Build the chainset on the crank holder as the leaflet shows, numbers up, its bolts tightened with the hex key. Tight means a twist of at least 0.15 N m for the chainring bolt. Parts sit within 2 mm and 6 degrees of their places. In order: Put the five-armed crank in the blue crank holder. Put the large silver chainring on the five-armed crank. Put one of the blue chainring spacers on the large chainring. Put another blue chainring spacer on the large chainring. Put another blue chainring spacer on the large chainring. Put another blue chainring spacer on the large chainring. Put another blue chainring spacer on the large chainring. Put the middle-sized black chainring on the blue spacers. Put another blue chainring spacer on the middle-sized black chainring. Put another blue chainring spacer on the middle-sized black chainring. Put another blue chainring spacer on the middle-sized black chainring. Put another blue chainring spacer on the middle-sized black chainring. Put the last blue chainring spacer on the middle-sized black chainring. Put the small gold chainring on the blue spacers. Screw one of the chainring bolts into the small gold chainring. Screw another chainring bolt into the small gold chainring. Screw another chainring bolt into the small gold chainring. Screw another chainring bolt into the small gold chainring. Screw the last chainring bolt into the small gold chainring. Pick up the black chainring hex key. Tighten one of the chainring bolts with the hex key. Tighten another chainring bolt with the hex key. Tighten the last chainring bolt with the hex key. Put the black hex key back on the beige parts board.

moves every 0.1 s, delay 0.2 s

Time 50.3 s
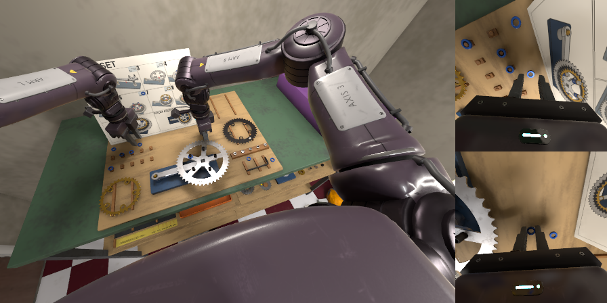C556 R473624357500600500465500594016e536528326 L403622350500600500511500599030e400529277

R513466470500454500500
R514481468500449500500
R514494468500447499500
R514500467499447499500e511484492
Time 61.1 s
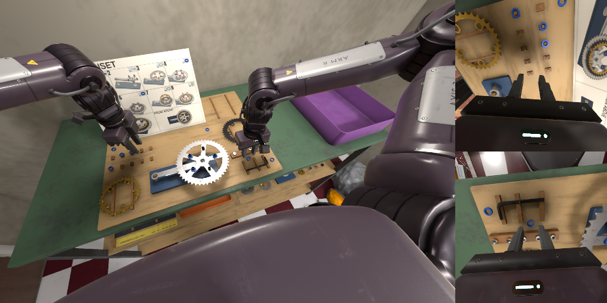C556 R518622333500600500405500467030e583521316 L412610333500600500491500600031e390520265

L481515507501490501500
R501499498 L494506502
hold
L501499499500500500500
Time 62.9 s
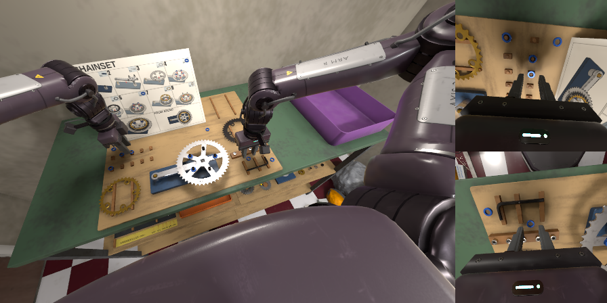C556 R518623332500600500405500467030e583521316 L398620338500600500468500595031e389528267

R501509499e498512505
R500510499e498513505
R500508499e498509504
R500508499500500500470e496507504
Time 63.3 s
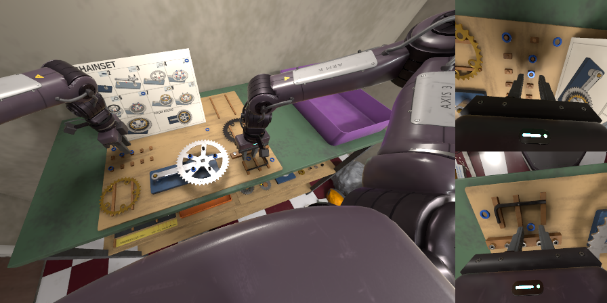C556 R518626332500600500405500467030e583525318 L398620339500600500468500595031e389528268

hold
hold
hold
hold
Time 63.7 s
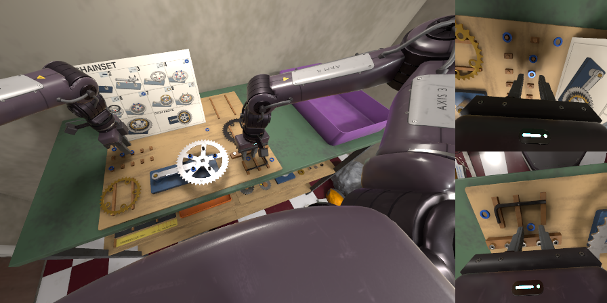C556 R518627333500600500405500467025e583526318 L398620339500600500468500595031e389528269

hold
hold
hold
hold
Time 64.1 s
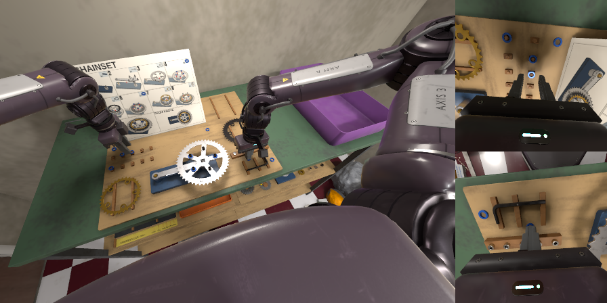C556 R518627333500600500405500467000e583527318 L398620339500600500468500595031e389528268

R500500500
hold
hold
hold
R500499499
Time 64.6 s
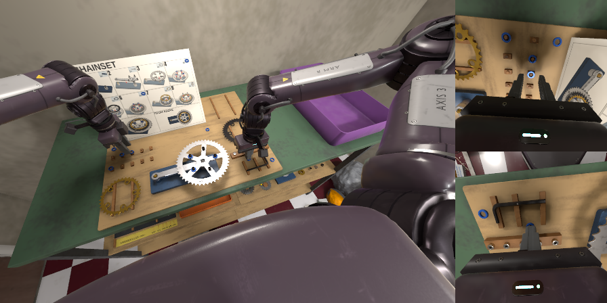C556 R518627332500600500405500467000e583527318 L398620338500600500468500595031e389528268

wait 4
R501499499500500500530
hold
R500500499
hold
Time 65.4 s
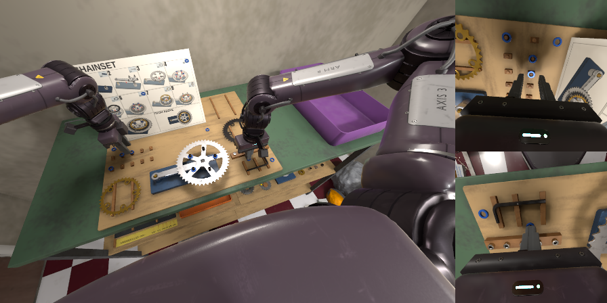C556 R518627332500600500405500467000e583527318 L398620338500600500468500595031e389528267

hold
hold
R501497498
R502494498
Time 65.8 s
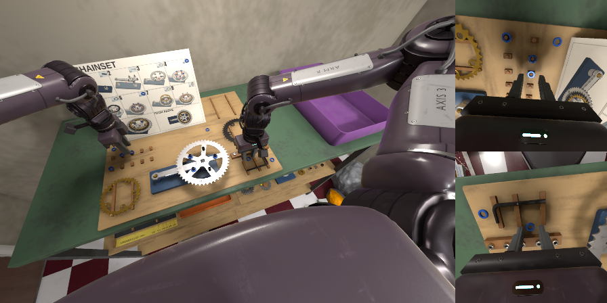C556 R518627332500600500405500467030e583527318 L398620338500600500468500595031e389528267

R502491498
R501488498
R500489499
hold
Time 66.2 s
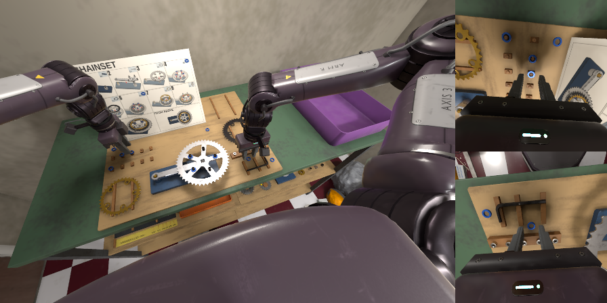C556 R518625332500600500405500467030e584526317 L398620338500600500468500595031e389528267

R500499499
hold
hold
R501498496500500500470
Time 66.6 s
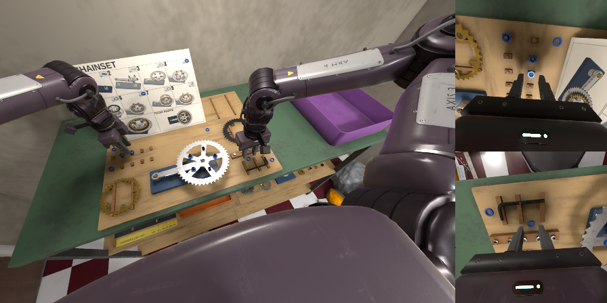C556 R518623332500600500405500467030e585525316 L398620338500600500468500595031e389528268

R501496494
hold
hold
hold
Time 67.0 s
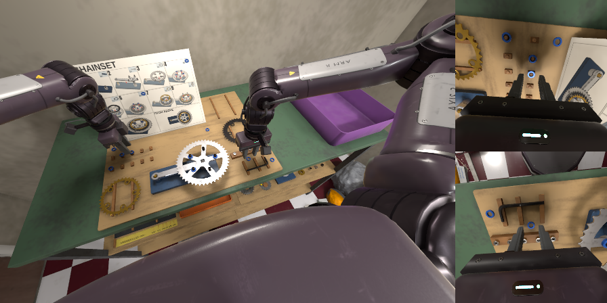C556 R518622331500600500405500468030e585525316 L398620338500600500468500595031e389528268

hold
hold
hold
R501499499500496500500
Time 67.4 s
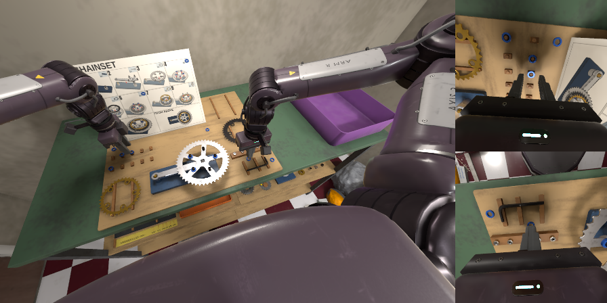C556 R518622331500600500405500467000e585525316 L398620338500600500468500595031e389528267

R501500499500490500500
R500502499500477500500
R500504499500464500500
R500505499501456500500e495494501
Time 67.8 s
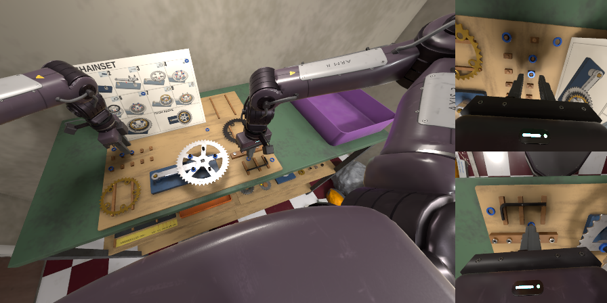C556 R518622331500600500410500456000e585525316 L398620338500600500468500595031e389528268

R500505499501452500500
R500505499500450500500e497503503
R501505499500450500500e499507503
R501505498500453500500
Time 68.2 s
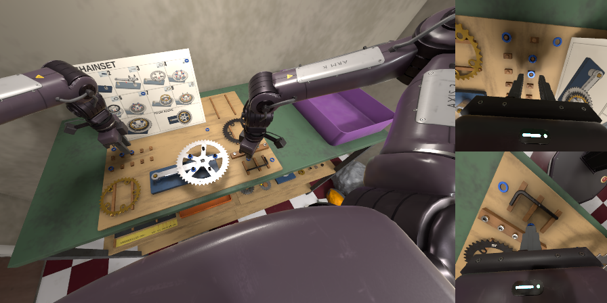C556 R518624331500600500459501409000e584523316 L398620338500600500468500595031e389528268

R500504499500459500500
R500502499500472500500
R500501499500485500500
R500502499500494500500e501507502
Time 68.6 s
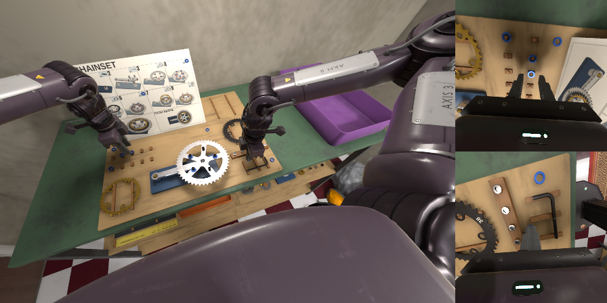C556 R518627331500600500527500404000e583524317 L398620338500600500468500595031e389528267

R501504499
R501503499
hold
R502503496
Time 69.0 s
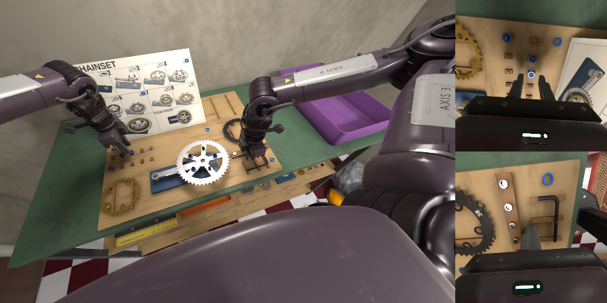C556 R518627331500600500533500406000e584526317 L398620338500600500468500595031e389528268

R503503494
R504503491
R505503490
hold
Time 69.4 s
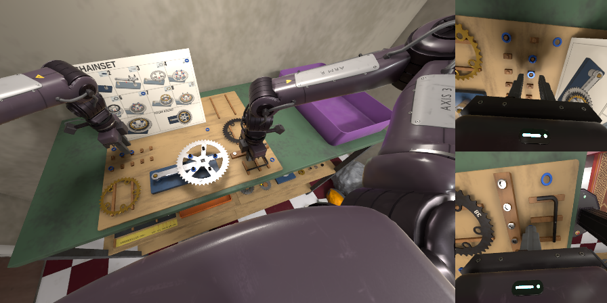C556 R519627330500600501533501405000e585526317 L398620338500600500468500595031e389528268

hold
R502501498
R502499497
R501499498
hold
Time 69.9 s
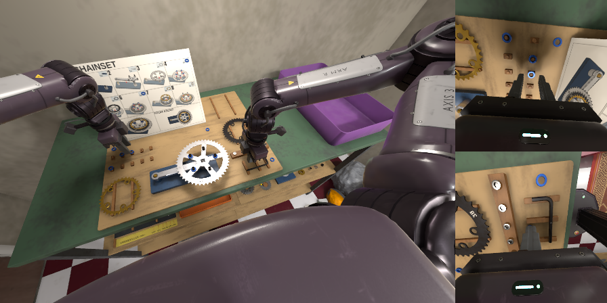C556 R519627329500600500533500405000e586526317 L398620339500600500468500595031e389528268

hold
hold
hold
R500494499
R500490500500500500530
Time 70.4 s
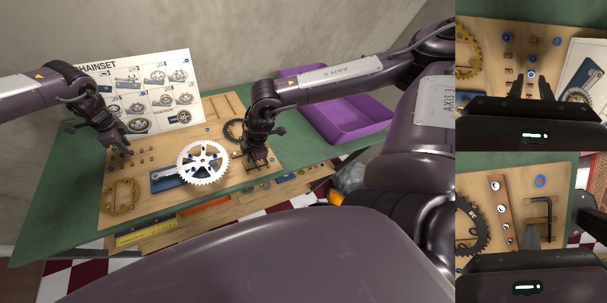C556 R520627328500600500532500405000e585526316 L398620338500600500468500595031e389528268

R500489500
R500490500
R500494500
R500498499
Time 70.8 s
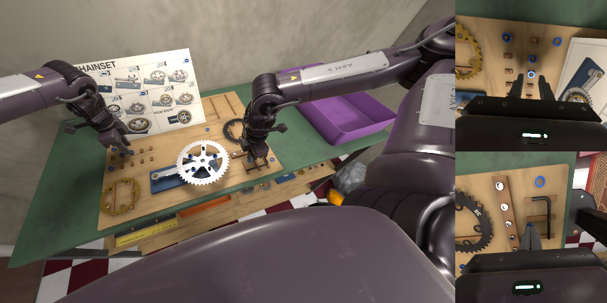C556 R519623329500600500532500405015e586524315 L398620338500600500468500595031e389528268

hold
hold
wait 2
R500506499
R501513499
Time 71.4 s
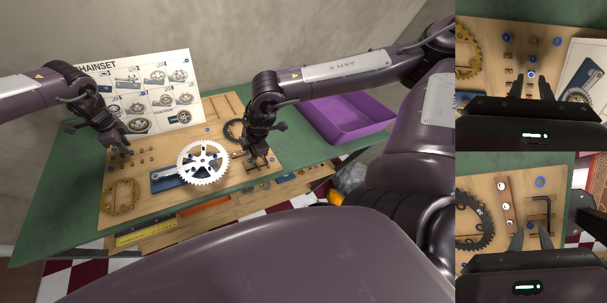C556 R519622329500600500532500405030e586524315 L398620338500600500468500595031e389528268

R501514499
R500511499
R500506499
hold
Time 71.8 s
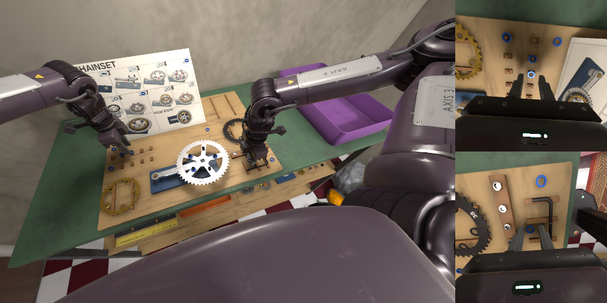C556 R519628329500600500532500405030e585526316 L398620338500600500468500595031e389528267

hold
R500500499500500500470
hold
hold
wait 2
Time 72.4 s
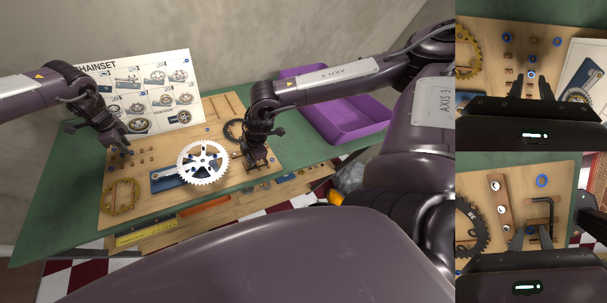C556 R519628329500600500532500405030e585527317 L398620338500600500468500595031e389528268

hold
hold
hold
R501493499
R500483499
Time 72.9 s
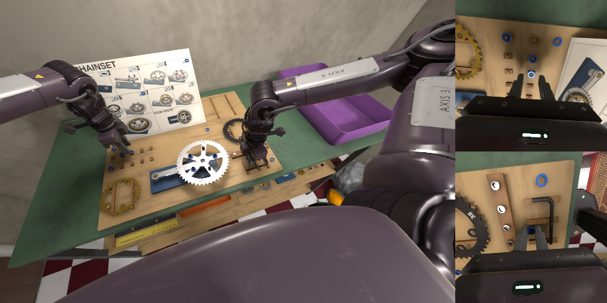C556 R519628329500600500532500405016e585527317 L398620338500600500468500595031e389528268

R498465498
R494452496
R480456490e486476499
R464468482e466469505
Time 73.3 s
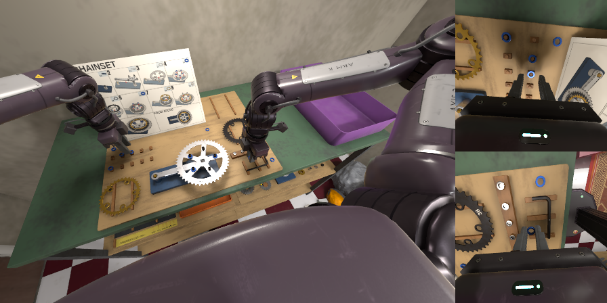C556 R519620328500600500532500405016e587524315 L398620338500600500468500595031e389528267

R450483477e450473511
R443494474e442485515
R443499473e441493513
R449500475
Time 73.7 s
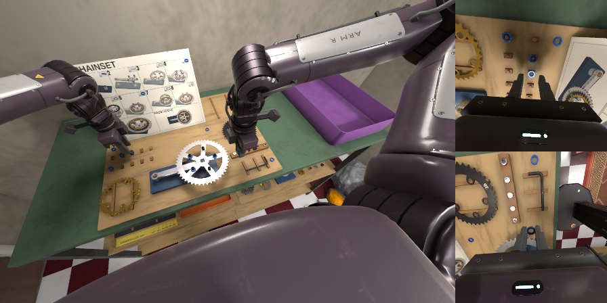C556 R504606322500600500532500405016e574512316 L398620339500600500468500595031e389528268

R467504483
R484508491
R495506497
hold
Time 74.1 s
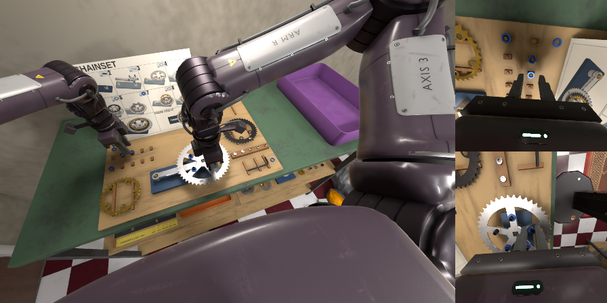C556 R484607312501600500532500405016e553511320 L398620338500600500468500595031e390528268

hold
hold
hold
R501500498
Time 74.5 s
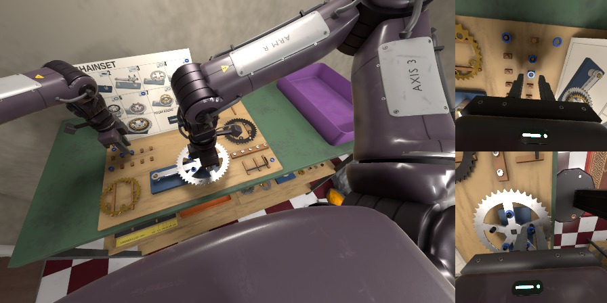C556 R482608312500600500532500405016e550512321 L398620338500600500468500595031e389528268

R501501498
R501503499
R501504499
R501504499
R501504499
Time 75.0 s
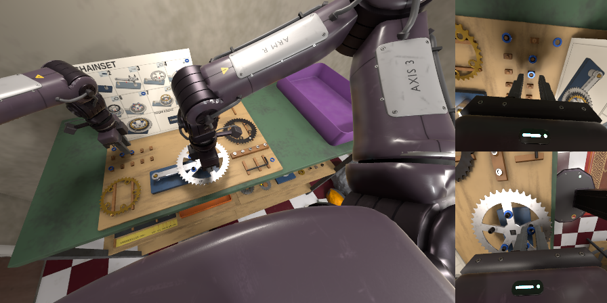C556 R482609311500600500532500405016e550512321 L398620338500600500468500595031e389528268

R501505499
R501505499
R501504499
R501503499
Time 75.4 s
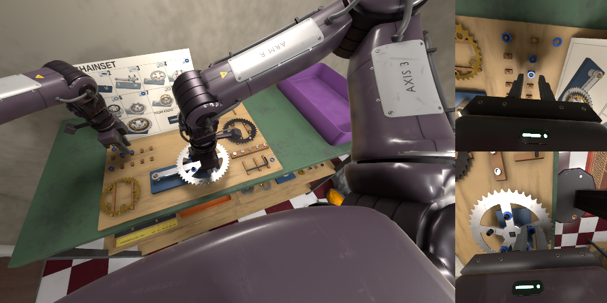C556 R482612311500600500532500405016e549513322 L398620338500600500468500595031e389528268

R500502499
hold
hold
hold
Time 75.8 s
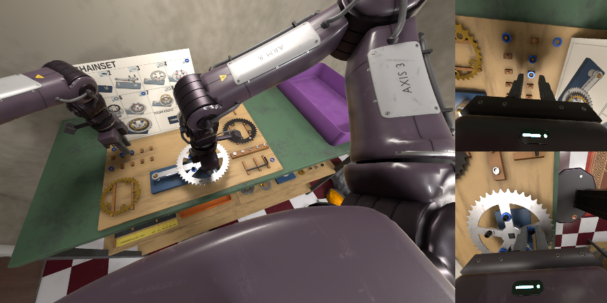C556 R482613311500600500532500405016e549514322 L398620338500600500468500595031e389528267

R501499499500500500510 L502507499
L503514500
L502514500
R500498499 L501510499500500501469
R501493499 L501505499
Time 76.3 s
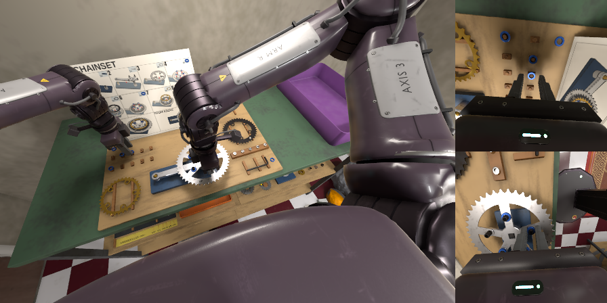C556 R482613311500600500532500405016e549514322 L399624339500600500468501595031e390530269

R501488499
R501486499
R502487499
R501492499
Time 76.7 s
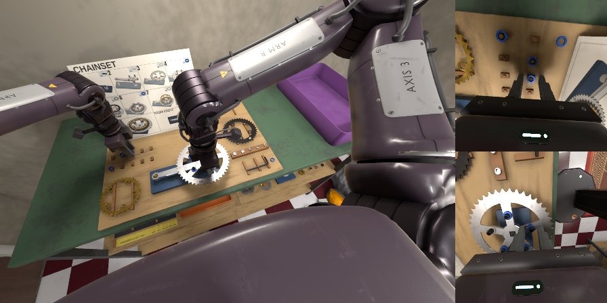C556 R482610311500600500532500405026e550513321 L399627339500600500468500595027e390531269

hold
hold
hold
hold
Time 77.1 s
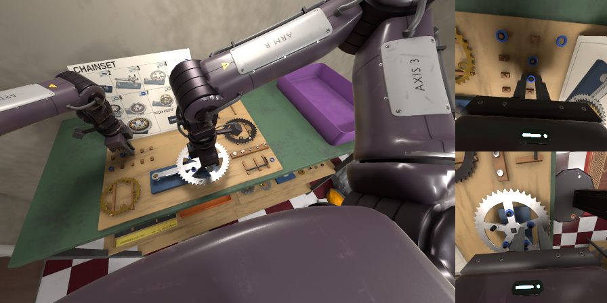C556 R482607311500600500532500405026e551511321 L399627339500600500468500595018e390531269

hold
R502499503500505500508
R505499509500512500500 L501498499
R509500520500527500500 L501493499
R513500530501541500500e514507503 L502484499
R515499536501548500500e514501500 L510464499
